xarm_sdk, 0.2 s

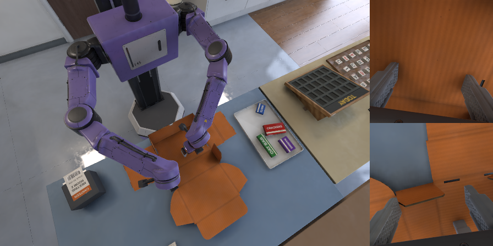R 624 -192 87, -9 0 -100, -100 2 9, 94. L 574 -22 15, 0 0 -100, 3 100 0, 94. Base. Camera 703 -188 835, -30 23 -93, 53 85 4
right.set_servo_cartesian([623.9, -192.5, 86.9, 175.0, -0.2, -91.3])
right.set_gripper_position(850)
left.set_servo_cartesian([574.4, -22.3, 14.9, 180.0, 0.1, 178.1])
left.set_gripper_position(849)
base.move(0.0, 0.0, 0.0)

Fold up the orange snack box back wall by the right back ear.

right.set_servo_cartesian([595.0, -192.2, 97.7, 172.8, 0.1, -91.3])
left.set_servo_cartesian([574.5, -22.3, 2.8, 180.1, 0.0, 178.1])
left.set_gripper_position(850)
base.move(-0.2, 0.0, 0.0)
